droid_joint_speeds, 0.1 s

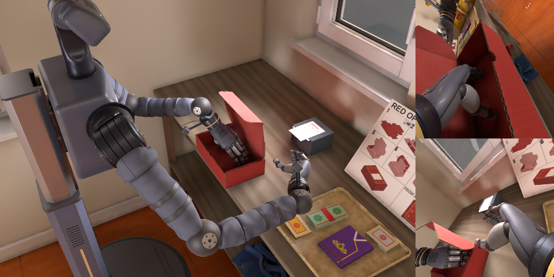R joints 22 34 -16 71 117 -55 -3, 592 -210 887, -7 98 -21, 100 7 0, 54, tips 15 13 125, 21 82 125, 4 81 126, -13 81 122, -28 84 109. L joints 27 20 -46 98 43 -61 -40, 499 6 773, 30 2 -95, -17 98 -3, 96, tips 14 13 121, 21 -107 124, 4 -106 125, -12 -107 122, -28 -104 102. Torso joints 686. Base. Camera -63 -1022 1808, 33 71 -63, 89 -45 -5

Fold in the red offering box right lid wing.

[-0.19, -0.06, -0.05, 0.33, -0.13, 0.24, 0.13, 0.44, 0.000, 0.000, 0.000, 0.000, 0.000, 0.000, 0.000, 0.000, 0.000, 0.000, 0.000, 0.000, 0.000, 0.000, 0.000, 0.00, 0.00, 0.00, 0.01, -0.02, -0.01, 0.01, 0.07, -0.043, -0.001, -0.005, 0.000, 0.000, 0.000, 0.000, 0.000, 0.000, 0.000, 0.000, 0.000, 0.000, 0.000, 0.000, 0.000, 0.000, 0.000, 0.00]
